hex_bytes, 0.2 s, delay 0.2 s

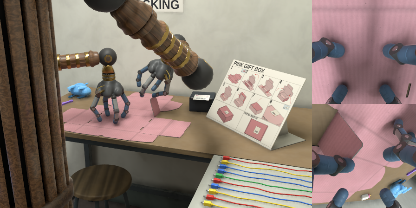R -42 507 1707, -47 85 25, -75 -53 40, 68, tips 0 -34 172, 54 0 179, 0 54 179, -54 0 179. L -217 605 1621, 1 100 0, -91 1 -42, 91, tips 0 54 179, 55 0 179, 0 -56 179, -54 -1 179. Base. Camera 626, 0 32 95, 100 1 0

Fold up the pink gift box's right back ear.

81F87E8EC80080080076880078C8008008008008008008008008008007FB80280280080080084C80080080080C8028057F880C80A800800800800800800
